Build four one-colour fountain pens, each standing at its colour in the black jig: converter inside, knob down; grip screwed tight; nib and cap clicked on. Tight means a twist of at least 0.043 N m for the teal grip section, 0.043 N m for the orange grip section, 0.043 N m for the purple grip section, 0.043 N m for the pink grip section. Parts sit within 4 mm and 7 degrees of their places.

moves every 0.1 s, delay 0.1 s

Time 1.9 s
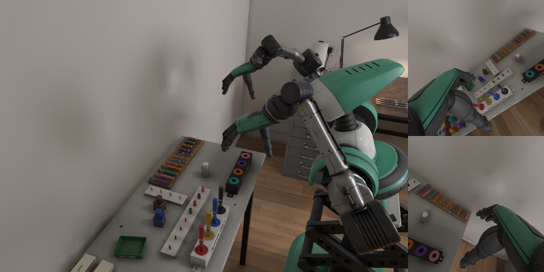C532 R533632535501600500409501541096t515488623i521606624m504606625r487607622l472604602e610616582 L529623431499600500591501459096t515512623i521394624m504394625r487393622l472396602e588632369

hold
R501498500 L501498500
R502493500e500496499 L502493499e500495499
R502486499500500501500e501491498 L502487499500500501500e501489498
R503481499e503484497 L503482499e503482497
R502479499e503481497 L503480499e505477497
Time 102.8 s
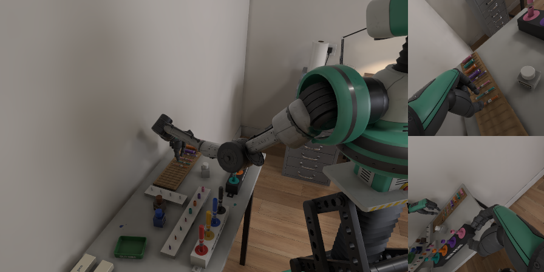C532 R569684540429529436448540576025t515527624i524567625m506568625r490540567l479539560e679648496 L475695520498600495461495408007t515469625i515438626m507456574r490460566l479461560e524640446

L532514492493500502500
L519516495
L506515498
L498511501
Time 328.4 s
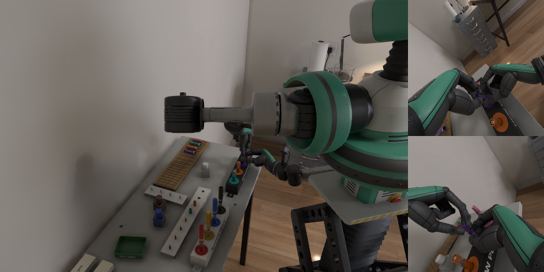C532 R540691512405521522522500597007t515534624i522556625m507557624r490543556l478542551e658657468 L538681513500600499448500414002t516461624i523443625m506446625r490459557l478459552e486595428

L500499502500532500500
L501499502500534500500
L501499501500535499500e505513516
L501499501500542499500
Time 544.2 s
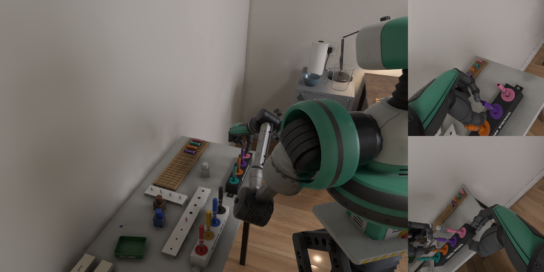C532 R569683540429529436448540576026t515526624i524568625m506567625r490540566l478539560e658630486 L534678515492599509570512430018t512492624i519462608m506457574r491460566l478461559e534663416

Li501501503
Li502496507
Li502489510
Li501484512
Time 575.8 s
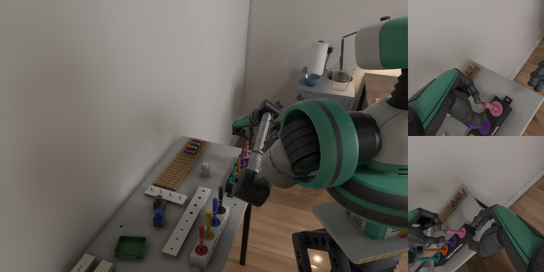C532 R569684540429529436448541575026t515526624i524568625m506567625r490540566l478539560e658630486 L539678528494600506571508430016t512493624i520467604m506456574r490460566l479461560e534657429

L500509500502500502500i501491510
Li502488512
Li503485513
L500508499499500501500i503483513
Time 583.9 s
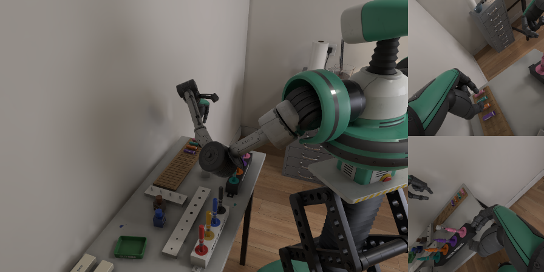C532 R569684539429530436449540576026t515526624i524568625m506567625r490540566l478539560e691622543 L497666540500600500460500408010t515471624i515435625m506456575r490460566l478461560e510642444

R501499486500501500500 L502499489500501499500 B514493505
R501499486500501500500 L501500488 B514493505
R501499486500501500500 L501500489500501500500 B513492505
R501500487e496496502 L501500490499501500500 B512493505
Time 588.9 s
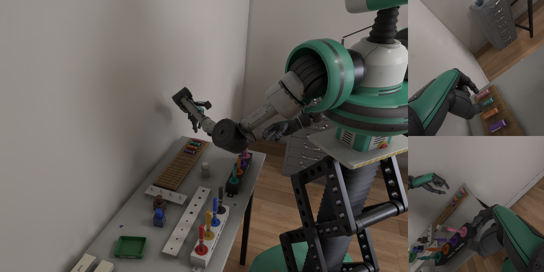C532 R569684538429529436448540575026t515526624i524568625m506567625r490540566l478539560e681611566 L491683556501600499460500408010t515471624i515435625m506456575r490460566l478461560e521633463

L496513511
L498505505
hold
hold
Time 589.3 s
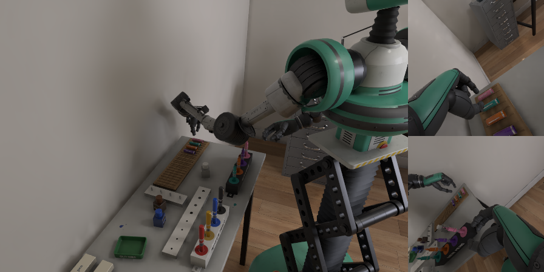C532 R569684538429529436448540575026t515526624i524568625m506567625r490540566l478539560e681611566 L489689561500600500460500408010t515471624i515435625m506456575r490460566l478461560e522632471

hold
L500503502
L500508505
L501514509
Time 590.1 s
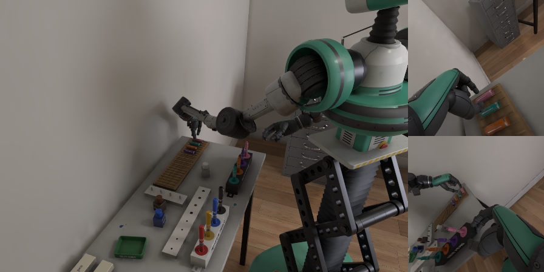C532 R569684538429529436448540575026t515526624i524568625m506567625r490540566l478539560e681611566 L490698566500600500460500408010t515471624i515435625m506456575r490460566l478461560e524631479

L500514503501499501500
L500509501
L500505500
L500502500500500500500e501495504
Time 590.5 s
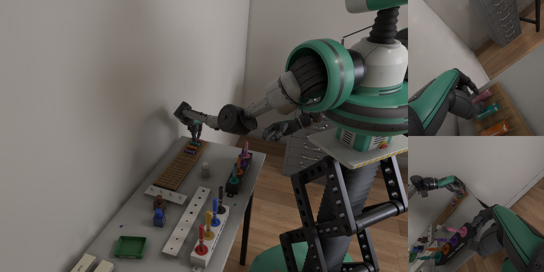C532 R569684538429529436448540575026t515526624i524568625m506567625r490540566l478539560e681611566 L490703568500600500461500408010t515471624i515435625m506456575r490460566l478461560e525630483

Le500495504
hold
hold
Lt500500501
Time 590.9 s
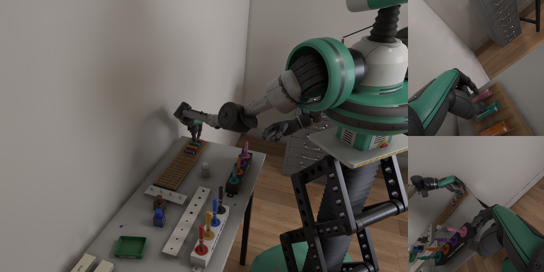C532 R569684538429529436448540575026t515526624i524568625m506567625r490540566l478539560e681611565 L490704568500600500461500408010t515471624i515435625m506456575r490460566l478461560e526629484

hold
hold
hold
Le497499498
Le493496496
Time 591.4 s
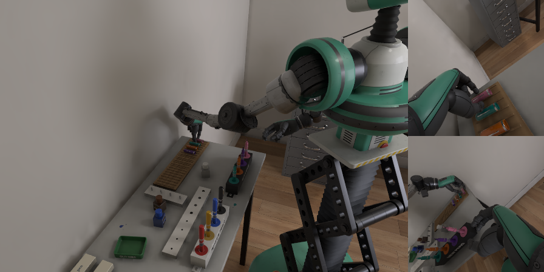C532 R569684538429529436448540575026t515526624i524568625m506567625r490540566l478539560e681611565 L490703568500600500461500408010t515471625i515435625m506456575r490460566l478461560e526629484

Le491494496
Le491493497
Le492493497
hold
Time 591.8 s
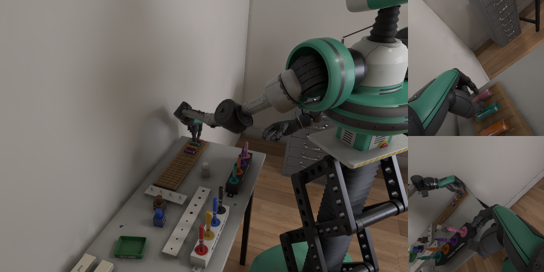C532 R569684538429529436448540575026t515526624i524568625m506567625r490540566l478539560e681611565 L490703568499600500461500408010t515471625i515435625m506456575r490460566l478461560e522627482

Lt500501499e495496498
hold
hold
hold
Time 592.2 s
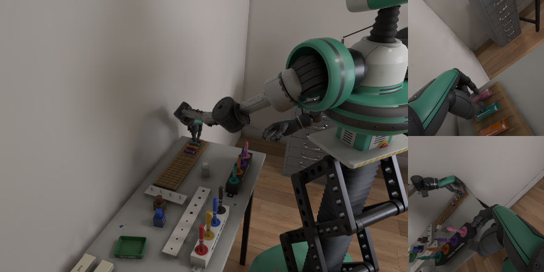C532 R569684538429529436448540575026t515526624i524568625m506567625r490540566l478539560e681611565 L490704568500600500461500408011t515471624i515435625m506456575r490460566l478461560e520625482

hold
Lt500499501i500503500
Lt500497501i500504500
Li500504500
Lt500495500i501505500
Lt500494500i501505500
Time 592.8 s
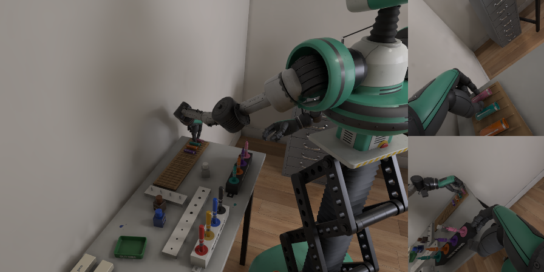C532 R569684538429529436448540575026t515526624i524568625m506567625r490540566l478539560e681611565 L490703567500600500461500408007t515470625i515439625m506456575r490460566l478461560e520625482

Lt500494499i501505500
L501502500t500497499i500501500
Lt500493498i500505498m500500498r500500499l500500499
Lt501489497i501509497m500500497r500500497l501500497
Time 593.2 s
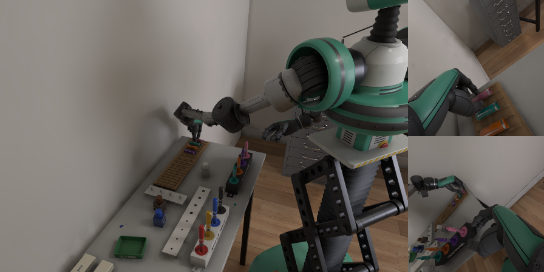C532 R569684538429529436448540575026t515526624i524568625m506567625r490540566l478539560e681611565 L490703567500600500461500408005t515469625i516441626m506456575r490460566l478461560e520625482

Lm500500497
Lm500500497r500500497
Lt501489497m500500497r500500497l501500497
Lm500500497
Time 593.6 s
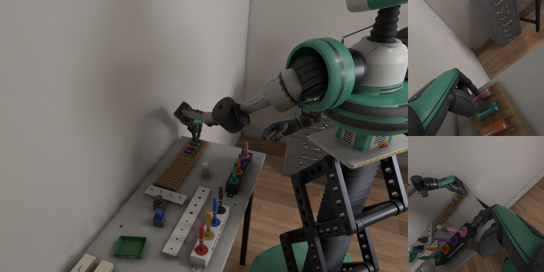C532 R569684538429529436448540575026t515526624i524568625m506567625r490540566l478539560e681611565 L490703567500600500461500408004t515468625i516442626m506456571r490460563l479461557e520625481

Lm500500497r500500497
Lm500500497r500500497l500500498
hold
Li501509497m500500497r499499497l500500498
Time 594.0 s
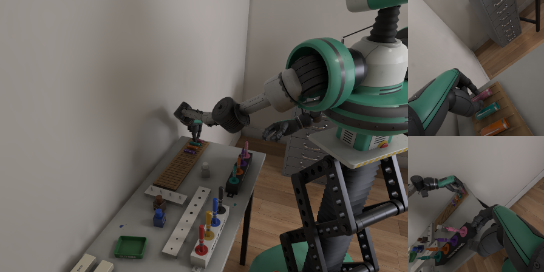C532 R569684538429529436448540575026t515526624i524568625m506567625r490540566l478539560e681611565 L490703567500600500461500408004t515468625i516442626m507456567r491460559l479460554e520625481

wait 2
Lm500499497r500499499l500499499
L501500500
L500495500
L500488499r500499499l500499499
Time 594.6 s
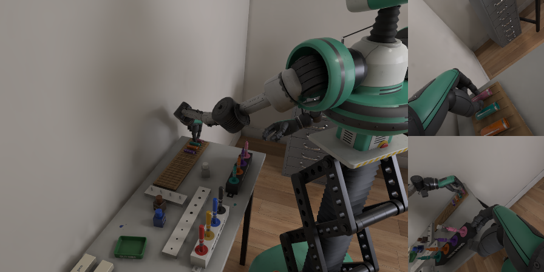C532 R569684538429529436448540575026t515526624i524568625m506567625r490540566l478539560e681611565 L490703567500600500461500408004t515468625i516442626m507455563r490459557l479460552e520625481

L503480497501500502500
L507475492503501505500
L515475485505502510500
L521476480507502514500
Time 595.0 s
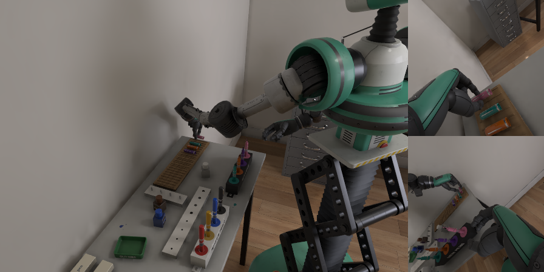C532 R569684538429529436448540575026t515526624i524568625m506567625r490540566l478539560e681611565 L491697566496600502461500408004t515468625i516442626m507455563r490458556l478459551e517626472

L529476477509502517500
L536473475511503521500
L542472474512504523500
L546471474513504524500
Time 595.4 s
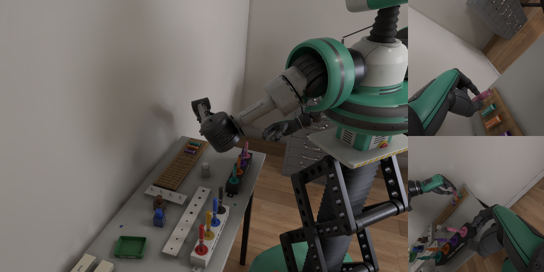C532 R569684538429529436448540575026t515526624i524568625m506567625r490540566l478539560e681611565 L500686557472595515458502409004t515468625i516442626m507455563r490458556l478459551e511621448

L546472475513504524500e517502455
L544474476514504524500
L541477476514503525500
L538479475514502526500
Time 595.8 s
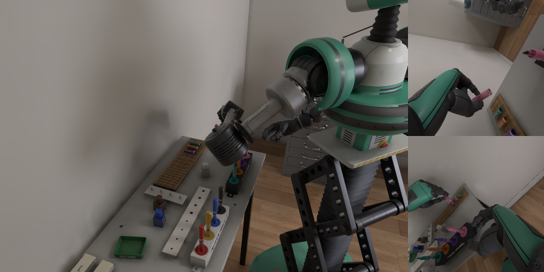C532 R569684538429529436448540575026t515526624i524568625m506567625r490540566l478539560e681611565 L518674547445576535451505413004t515468625i516442626m507455563r490458556l478459551e516620428

L535482475513502526500
L532486475513502526500
L526491479512501523500
L518496484509500518500e567510477
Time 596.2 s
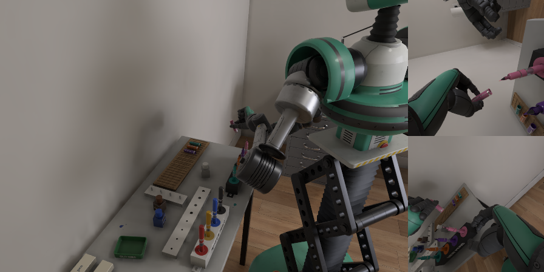C532 R569684538429529436448540575026t515526624i524568625m506567625r490540566l478539560e681611565 L532666537426545551446505416004t515468625i516442626m507455563r490458556l478459551e539629410

L512499489506500514500e559506487
L509501491505500511500e554502491
L509502490504501510500e542498493
L512504489505501512500e505493493
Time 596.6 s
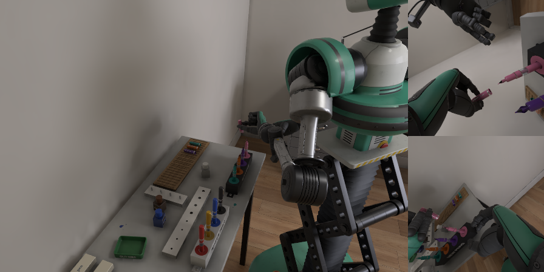C532 R569684538429529436448540575026t515526624i524568625m506567625r490540566l478539560e681611565 L538663531419523555444503417004t515468625i516442626m507455563r490458556l478459551e564632402

L514505487507502515500e468491495
L512502490507502513500e460492499
L506503494505501508500e477498502
L502502498e491500502
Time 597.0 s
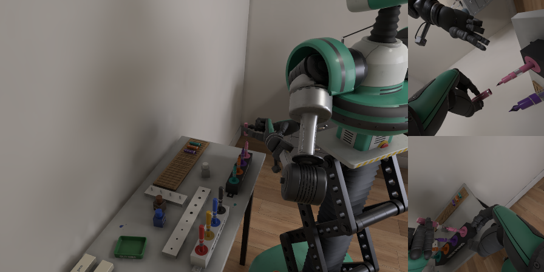C532 R569684538429529436448540575026t515526624i524568625m506567625r490540566l478539560e681611565 L543664526419504558442500419004t515468625i516442626m507455563r490458556l478459551e558628401

Le497500500
L501499500500500501500
hold
hold
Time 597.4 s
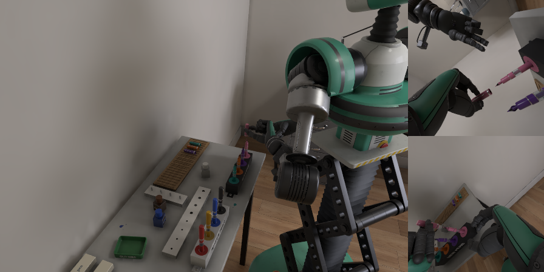C532 R569684538429529436448540575026t515526624i524568625m506567625r490540566l478539560e681611565 L544665526419500558442500419004t515468625i516442626m507455563r490458556l478459551e556628401

hold
L501501500
L502504501
L503507501501500500500
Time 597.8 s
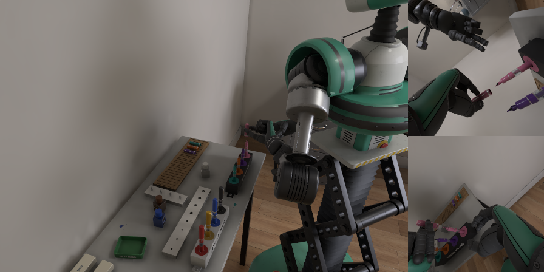C532 R569684538429529436448540575026t515526624i524568625m506567625r490540566l478539560e681611565 L544665525419499558442500419004t515468625i516442626m507455563r490458556l478459551e556628401

L503511501
L502514500501500500500
L501516500
L500517500
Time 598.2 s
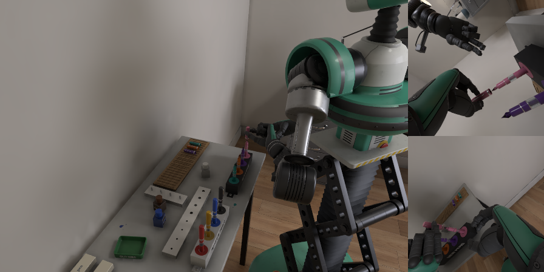C532 R569684538429529436448540575026t515526624i524568625m506567625r490540566l478539560e681611565 L545669526419499558442501419004t515468625i516442626m507455563r490458556l478459551e555630403

L500515500
L500514500
L500511500
L500508500
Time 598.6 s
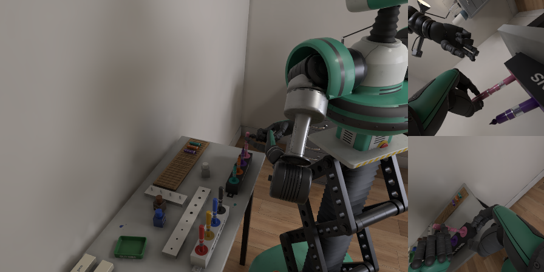C532 R569684538429529436448540575026t515526624i524568625m506567625r490540566l478539560e681611565 L545676526419498558442501419004t515468625i516442626m507455563r490458556l478459551e554632406

L500504500
hold
hold
Lt502493498i501506498r500499500
Lt500498500i500502500
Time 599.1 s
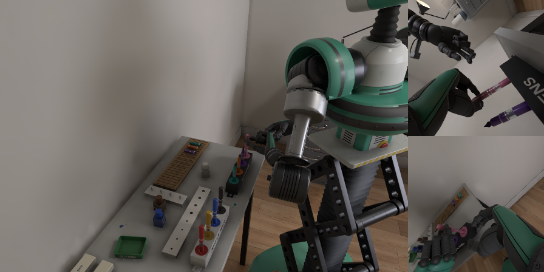C532 R569684538429529436448540575026t515526624i524568625m506567625r490540566l478539560e681611565 L545678526419499558442501419004t515468625i516442626m507455563r490458556l478459551e553633407

Lt500501500i500499500r500501500
Lt500502500i500499500r500501500
Lt500502500i500498500
Lt500502500i500498500
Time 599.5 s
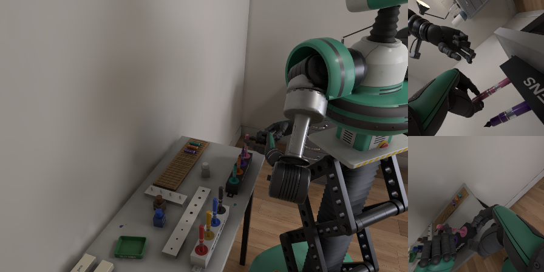C532 R569684538429529436448540575026t515526624i524568625m506567625r490540566l478539560e681611565 L545678526419499558442501419008t515470625i516440626m507455563r490458556l478459551e553633407

Lt500504500i499495500m500500502r500500502l500501501
Lt500502500m500501505r500500504l500501503
Lt500500499m500503506r500501503
Lm500500505r500501506l501501505
Lm500499504l500500504
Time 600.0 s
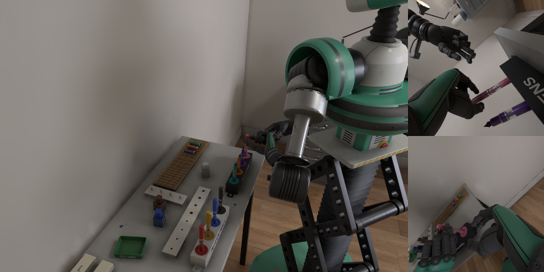C532 R569684538429529436448540575026t515526624i524568625m506567625r490540566l478539560e681611565 L545678526419499558442501419012t514472625i515435626m507456567r491459559l478460553e553633407

Lm500499504r500500504l500500503
Lm499500502l500500502
Lm499500502r500500502
L500499500m500500502l501501502
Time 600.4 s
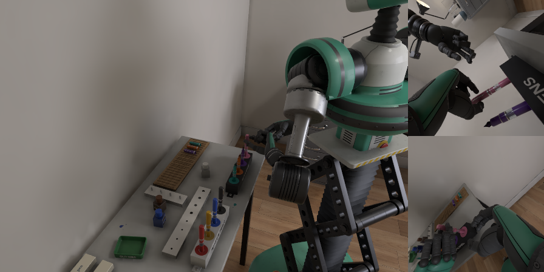C532 R569684538429529436448540575026t515526624i524568625m506567625r490540566l478539560e681611565 L545678526419499558442501419011t515471624i515435626m506456572r491459564l478460558e553633407

L500494500m500500502
L500488499
L500479499498500501500m500500501e508492489
L499474497495500503500e513489485
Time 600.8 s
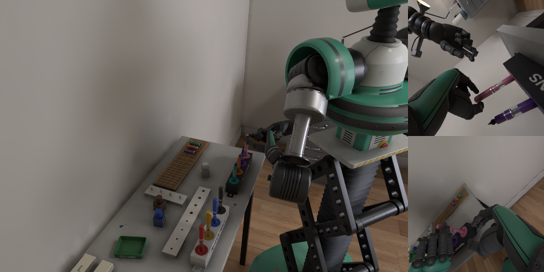C532 R569684538429529436448540575026t515526624i524568625m506567625r490540566l478539560e681611565 L545675526419499558442501419011t515471624i515435626m506456574r491460566l479461559e553632406

L496479493488500508500e523487482
L494491490483500511500e535489484
L495502492485500509500e531494491
L497509495491500505500e516499498
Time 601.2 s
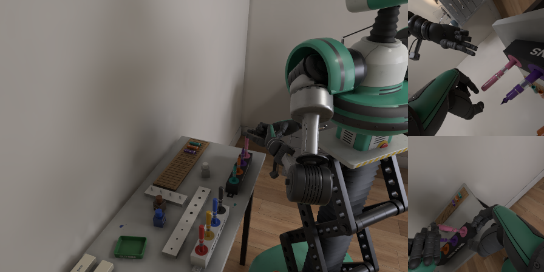C532 R569684538429529436448540575026t515526624i524568625m506567625r490540566l478539560e681611565 L543668523419500558443480420011t515471624i515435626m506456574r491460566l479461559e563628399

L498514498e501503502
L499516500499500501500
L500516500i500500499
L500517498
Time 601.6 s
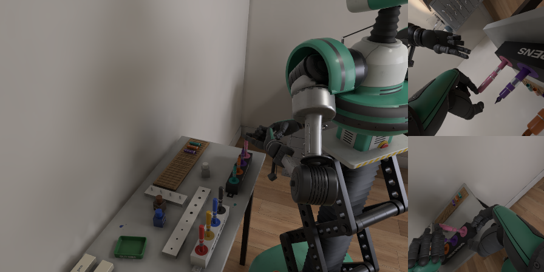C532 R569683538429529436448540575026t515526624i524568625m506567625r490540566l478539560e681611565 L543671523419498558444475421010t515471624i515437626m506456574r491460566l479461559e565628399

L500516498i500497500
hold
Li500495501
hold
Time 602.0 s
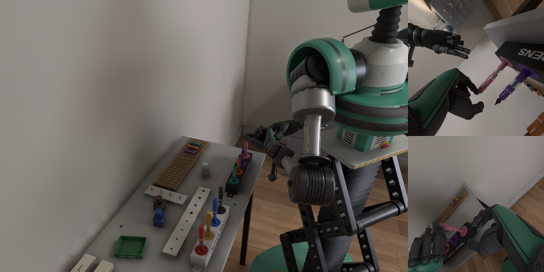C532 R569683538429529436448540575026t515526624i524568625m506567625r490540566l478539560e681611565 L543671523419497558444476421009t515471624i515438625m506456574r491460566l479461559e564629400

Li500494501
Le485499502
Le468498504
Li500495501e459497508
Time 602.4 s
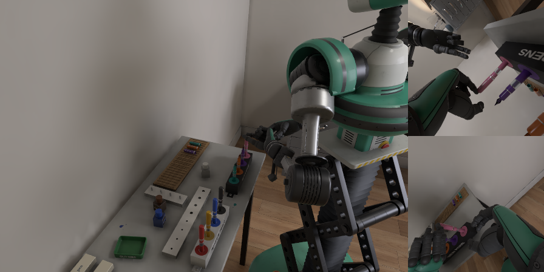C532 R569683538429529436448540575026t515526624i524568625m506567625r490540566l478539560e681611565 L543671523419497558444476421010t515471624i515436625m506456574r491460566l479461559e561629400

Le459497511
L500516497e459496514
Le460496517
Le462495519
